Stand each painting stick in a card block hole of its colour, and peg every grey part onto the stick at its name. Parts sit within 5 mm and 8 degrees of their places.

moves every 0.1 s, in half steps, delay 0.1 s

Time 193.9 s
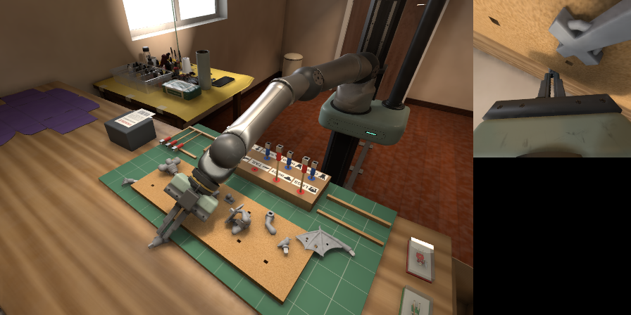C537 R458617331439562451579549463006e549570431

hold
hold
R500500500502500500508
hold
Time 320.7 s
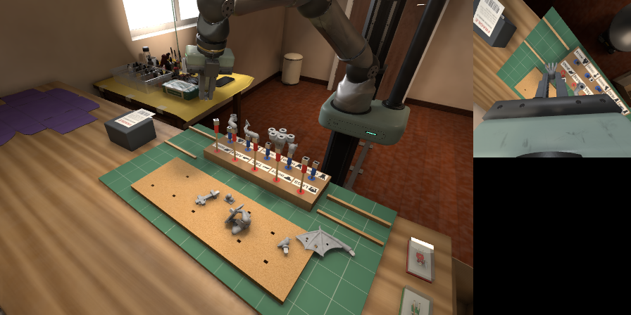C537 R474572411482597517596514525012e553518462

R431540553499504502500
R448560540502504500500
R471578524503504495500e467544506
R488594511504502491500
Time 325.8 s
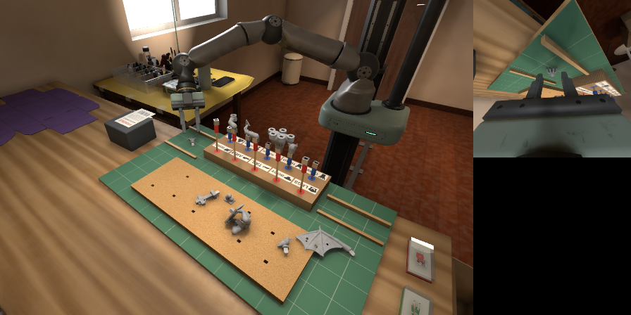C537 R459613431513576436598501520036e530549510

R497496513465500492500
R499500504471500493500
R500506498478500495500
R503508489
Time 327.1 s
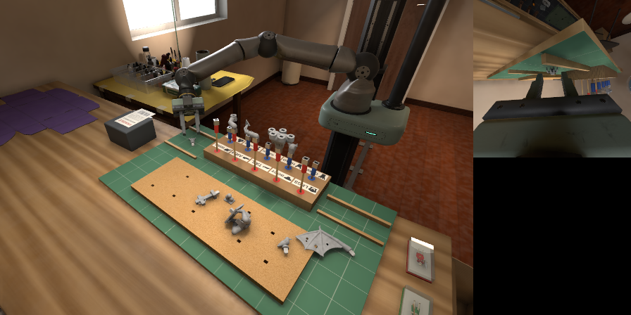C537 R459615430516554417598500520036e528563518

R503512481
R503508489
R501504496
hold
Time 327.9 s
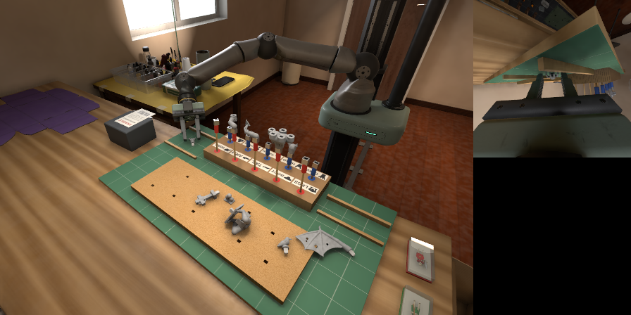C537 R460618426517555418598499520033e527563516

R500500500500500500497
hold
R500500500500500500497
hold
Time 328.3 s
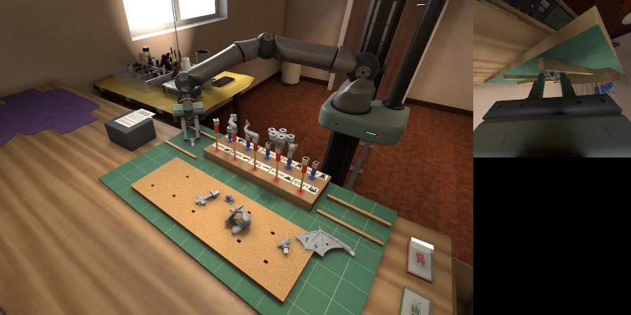C537 R460618426517555418598499520027e527563516

R500500500500500500497
hold
R500500500500500500497
hold
R500500500500500500497
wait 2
R500494500
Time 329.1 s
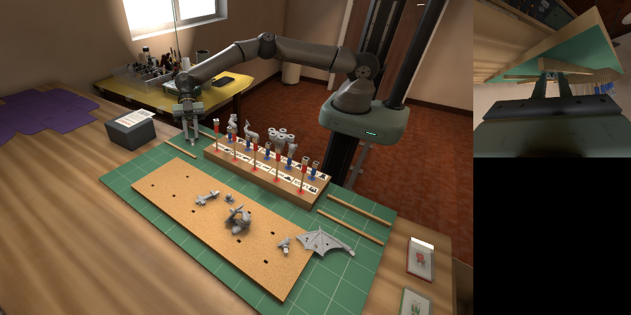C537 R460618426517555418598499520022e527563516

R502484500
R508468500502502500500
R516454498504502499500
R533442494509502496500
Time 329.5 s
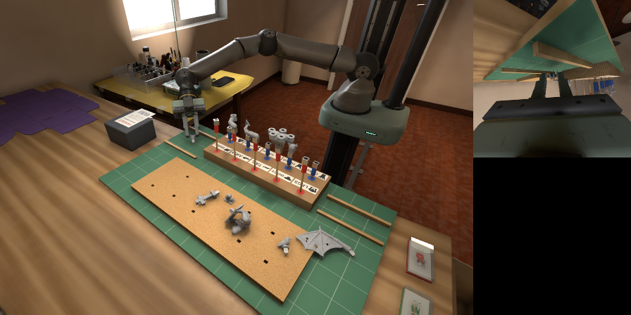C537 R461613426517555418598498519022e528560516

R553436489513504493500
R568434485516506492500
R575438485520508491500
R578442482522508490500
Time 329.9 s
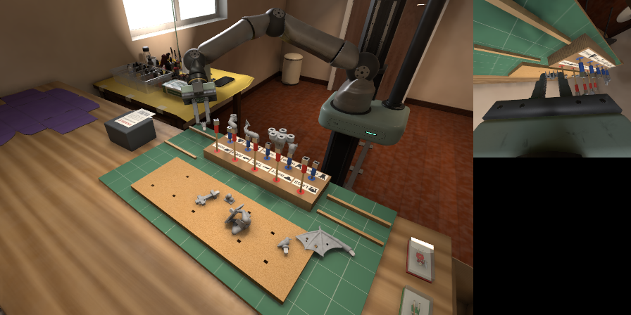C537 R473599424517563424599491514022e534543519

R579444480524510490500e550406485
R581446477525512492500
R582448475527512491500
R582450473528512489500
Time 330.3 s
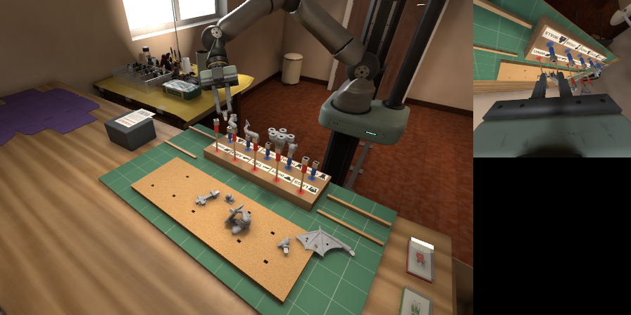C537 R491587419515575435598483503022e546521516

R581454471528514489500
R579460470529514493500
R578464468531516492500
R576470464531516492500
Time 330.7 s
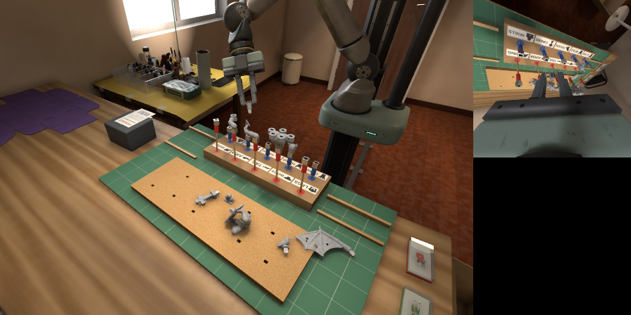C537 R509577412515586452596477487022e560504504

R571478463530518495500
R566486461530518497500
R564492459530518497500
R560498454530520497500
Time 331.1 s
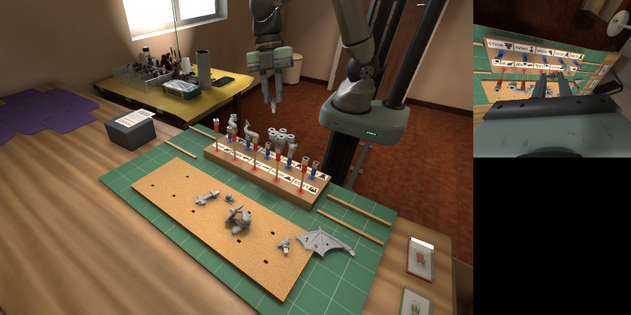C537 R524572404513595471592478469022e571496491

R558504450531520498500
R554512445529520501500
R553520441529520501500e491522430
R552528437528520503500e485532423
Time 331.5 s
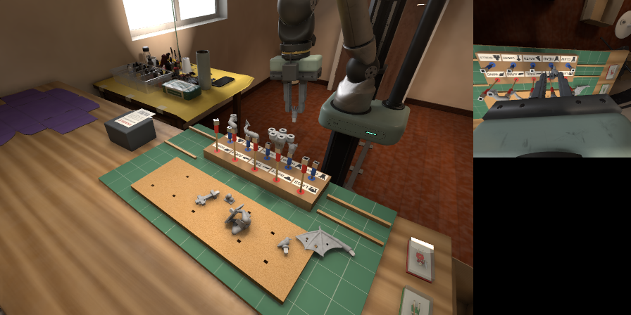C537 R537574392511599491586486451022e574496477

R547534434526518504500
R543542435524518504500
R535546442521516503500
R525544459515510502500
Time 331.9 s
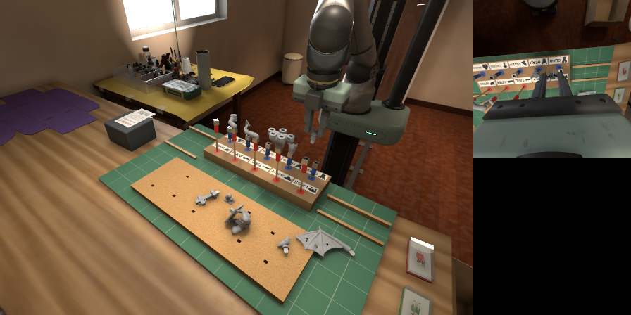C537 R547582378508599509578499438022e571504459

R513540476507506502500
R504528491502502501500
R501516498
hold
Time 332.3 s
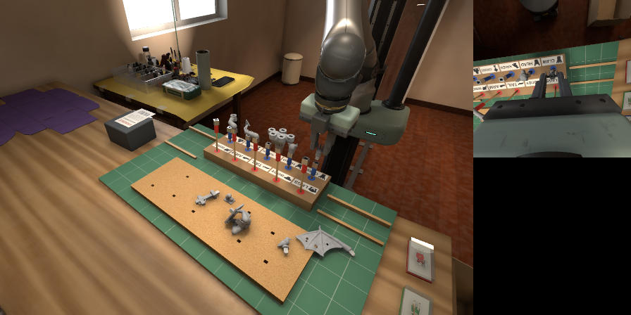C537 R549590373508599515576504435022e570510449

hold
hold
R500502500502502500500
R502504500506506499500
R502506500508506498500
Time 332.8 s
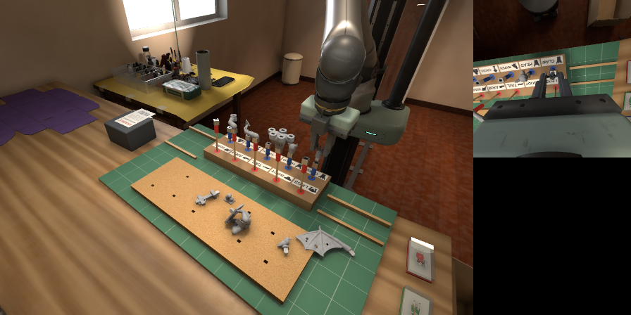C537 R549590373508598516575504434022e570511449

R500510500
R498512500
R498510500
R500510500
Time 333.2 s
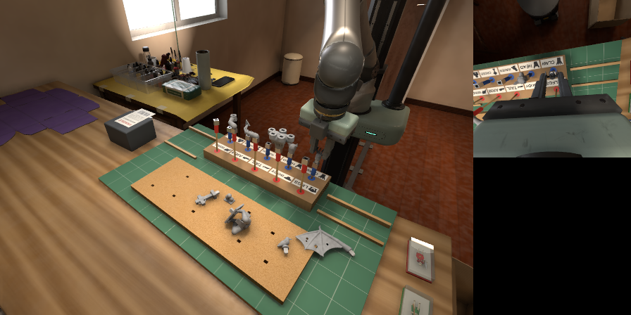C537 R550592373509598518574506433022e569512447

R498510500500498498500
R496508499500492494500
R494506500500490492500
R496502499499494494500
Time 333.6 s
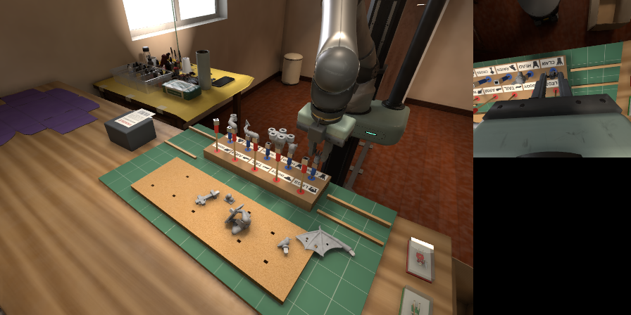C537 R549594373511598519576503436022e568514446

hold
R500500500
hold
R500500500500498500510
R500500500
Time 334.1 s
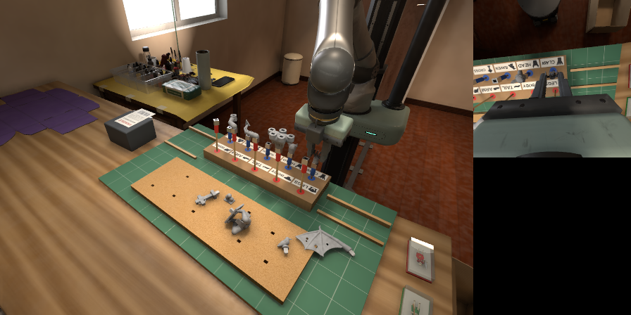C537 R548594373513598518577502437022e567515446

hold
hold
hold
R500496500
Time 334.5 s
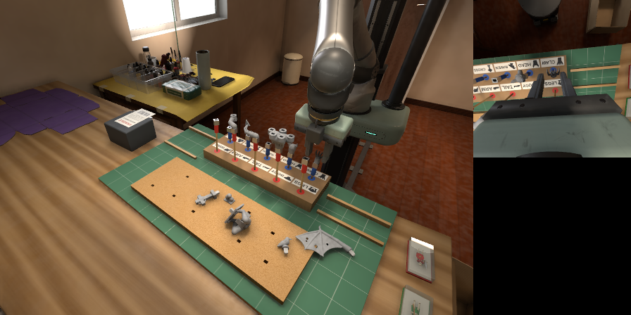C537 R548594373513598518578502437032e567515446

R500490498
R497480497
R497476497
R497480497
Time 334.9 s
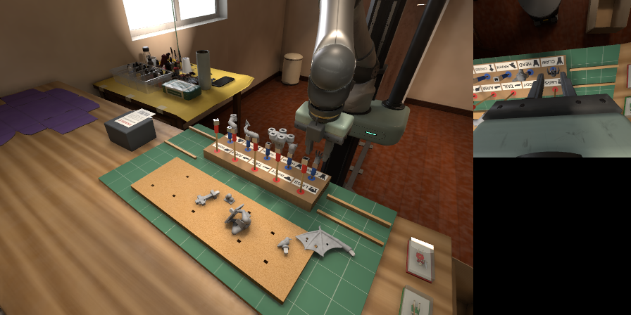C537 R548592373513598518578502437032e567514446

R499488496
hold
hold
R498498500500500500513
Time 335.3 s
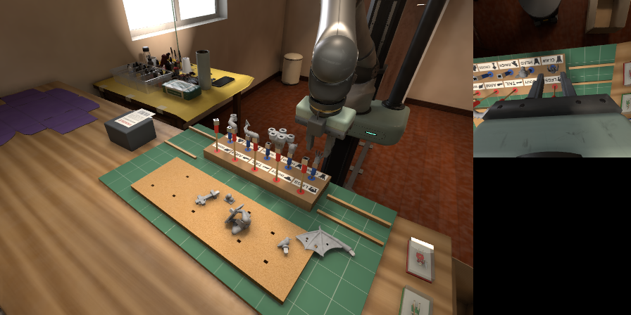C537 R548589372513598518578502438032e568514446

R495488497500496502500
R490476494501490504500
R484458487500482508500
R477444481499476513500
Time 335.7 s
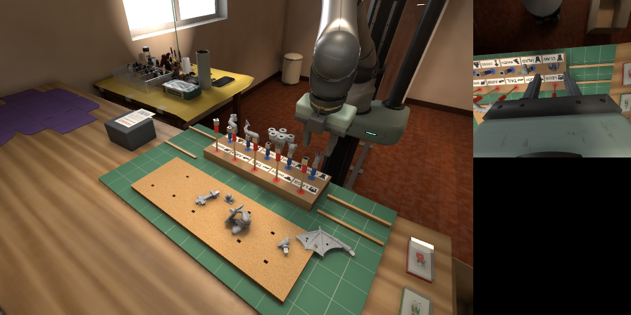C537 R547586372510598519580503440045e568514445

R474442478501472514500
R471448476504468516500
R471456476504468516500
R471462476504468516500
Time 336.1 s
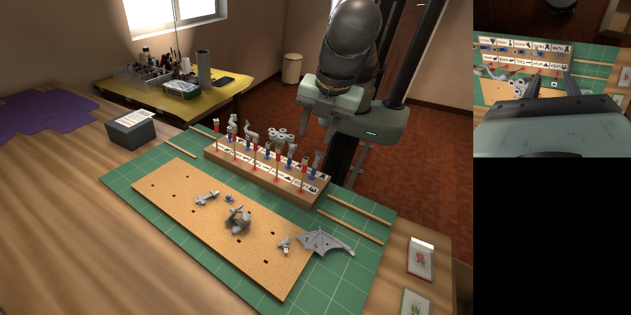C537 R541574367496598521590512459045e572515441

R469470477504468516500
R471476476506468515500
R471482476508470515500
R469488477508470515500
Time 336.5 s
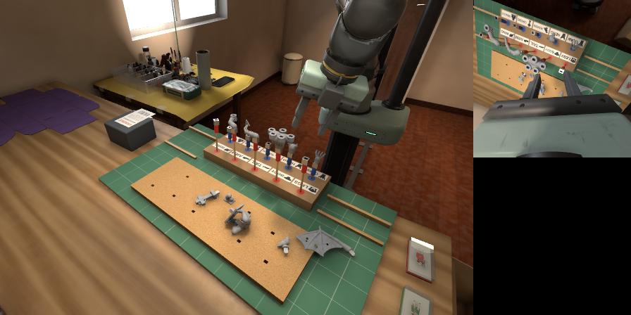C537 R535567362480596521596524482045e575519435

R469494477510470514500
R471498476510470516500
R471506474512470515500
R471510476512470515500
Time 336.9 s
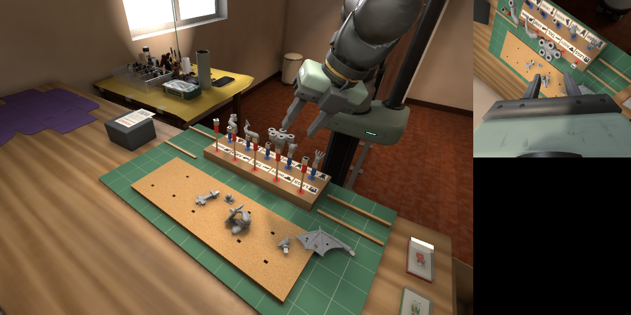C537 R528565357465591522594534506045e577523429

R471518474514470515500
R471522476514472515500
R471528476516472515500e496524484
R471534476516472515500
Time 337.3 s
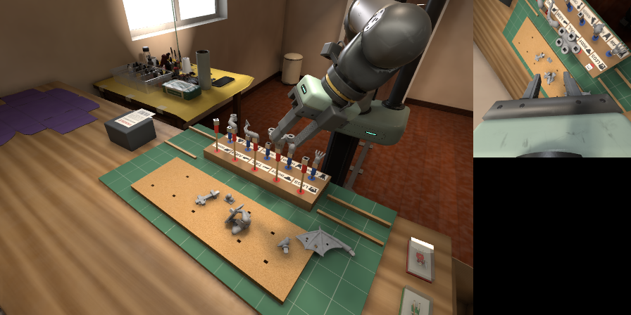C537 R522569351451584522585542531045e578528424

R471542474516474515500
R473546476518474516500
R473554476520474515500
R471560476520476515500
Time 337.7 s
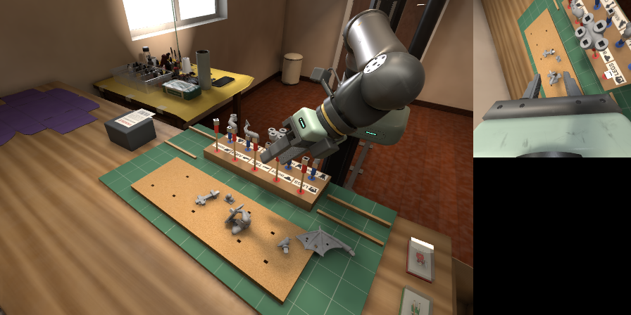C537 R515578346437575521572545553045e578534421

R471570476520476515500
R472576478518478514500
R473570484515484511500
R475556490512488507500
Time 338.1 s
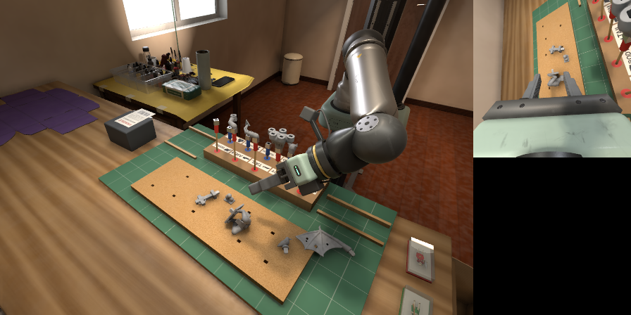C537 R509593341426564520556542572045e578544416

R481534497505494505500
R486516501500498502500
hold
R498502500
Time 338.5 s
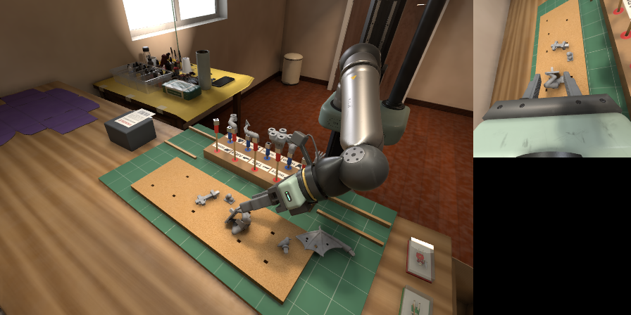C537 R505601340422560519550540577045e577550414

hold
hold
R496504501
R490508501502500501500
R482514502
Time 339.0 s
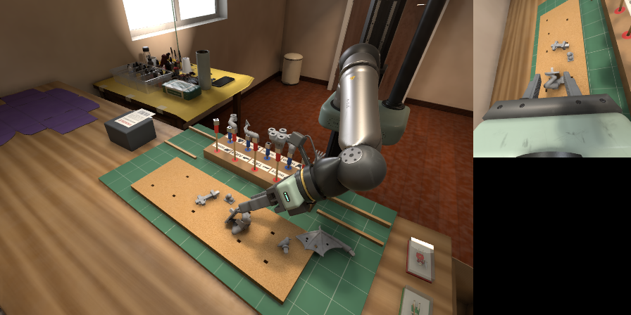C537 R504602340422560519550540577045e577550414

R478518503
R475518506
R477518506
R484512504
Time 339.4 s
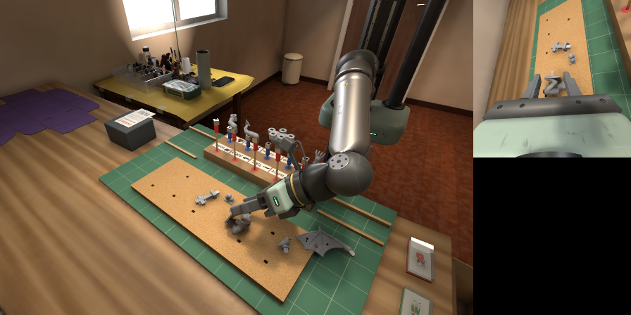C537 R499605341422560520550540577045e575554413

R490508502
R494504501
hold
hold
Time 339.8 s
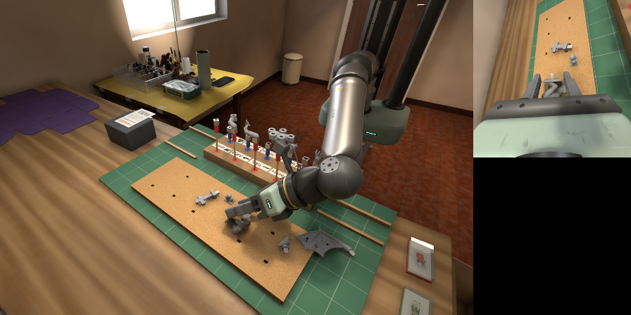C537 R497607342422560519550540577045e574556413

R500500500500500500495
hold
R500500500500500500495
hold
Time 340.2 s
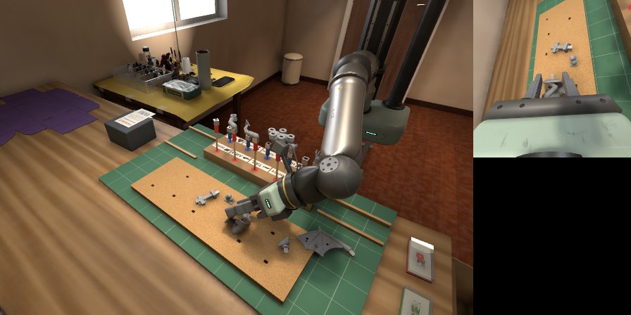C537 R497607342422560519550540577040e574556413

R502500500500500500495
hold
R500500500500500500495
hold
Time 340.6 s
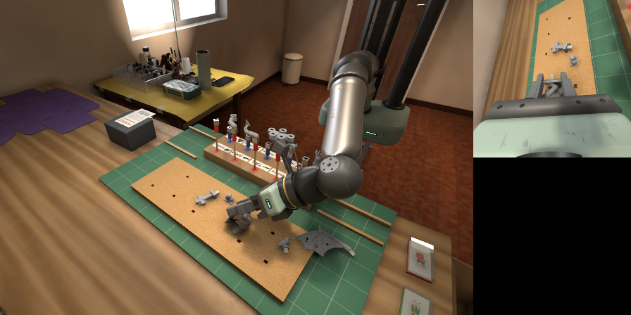C537 R497607342422560519550540577033e574556413

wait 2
R500494500
R500484500
R502468500498502500500
R504458501494506501500
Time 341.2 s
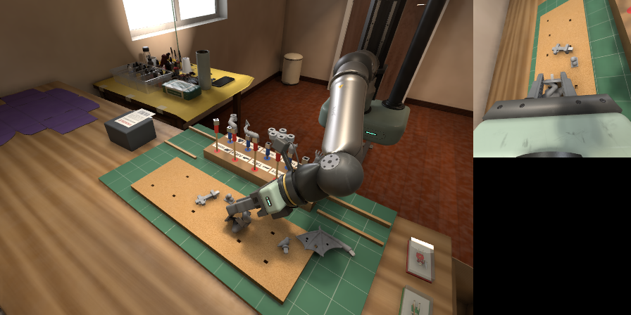C537 R497605342422560519550540577033e574555414

R509456504487512505500
R514460507481518507500
R518464508477522508500
R518466508475526508500
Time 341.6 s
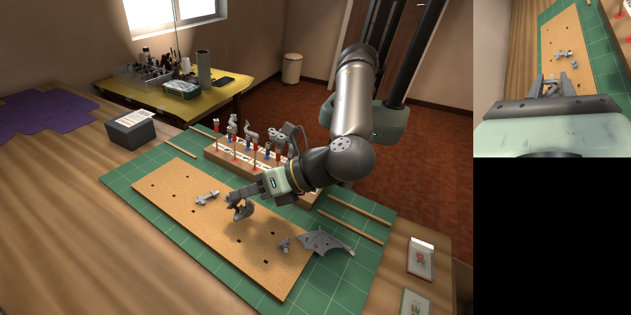C537 R499596343422559521556550566033e576550414

R518472508475526508500e503490503
R518474508475524508500e503486503
R517476510475524508500e507482502
R520476507475526508500
